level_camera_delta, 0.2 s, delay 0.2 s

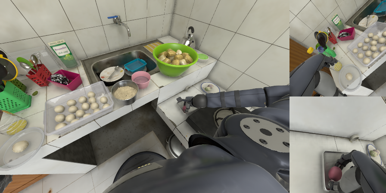R 305 612 372, 5 99 -11, 20 10 97, 37, tips 18 21 125, 22 74 126, 5 72 126, -10 39 63, -21 38 57. L -431 212 29, 0 100 0, 41 0 -91, 96, tips 15 12 123, 21 -106 124, 4 -106 125, -13 -107 122, -28 -104 102. Head -24 52. Camera 636, 0 79 62, 100 0 0

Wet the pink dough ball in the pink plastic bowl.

R500500500500500500488t503506500i499493500m499495500r500499496l500499498 L500500500 E501500
